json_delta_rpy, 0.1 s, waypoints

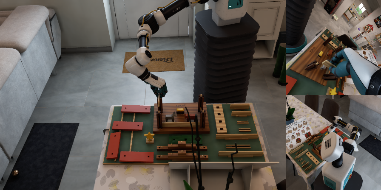R 365 -527 205, 11 1 -99, 27 96 4, 2, tips 15 39 124, 24 55 125, 6 55 125, -10 42 56, -22 41 51. Base. Camera 1526 -755 1254, -75 9 -66, 20 98 -9

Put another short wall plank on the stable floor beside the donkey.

{"arm": {"position": {"x": -1.9, "y": -4.3, "z": -17.2}, "rotation": {"roll": 0.0, "pitch": 0.2, "yaw": 1.6}, "grip": 0.00, "thumb": {"thumb_x": 1.7, "thumb_y": 9.9, "thumb_z": -3.5}, "index": {"index_x": -1.2, "index_y": -5.4, "index_z": -2.0}, "middle": {"middle_x": -0.5, "middle_y": -5.7, "middle_z": -2.7}, "ring": {"ring_x": -0.3, "ring_y": -0.6, "ring_z": 0.3}, "little": {"little_x": 0.9, "little_y": -1.0, "little_z": 0.6}}, "base": {"forward": -0.1, "left": -0.5, "turn_left": 0.0}}
